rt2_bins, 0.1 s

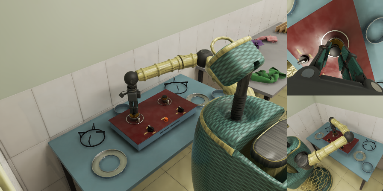R 720 53 159, 1 0 -100, 78 -62 0, 32. Base. Camera -328 695 1080, 68 -47 -56, -60 -80 -6

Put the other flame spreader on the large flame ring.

0 128 128 126 128 128 128 197 128 128 128
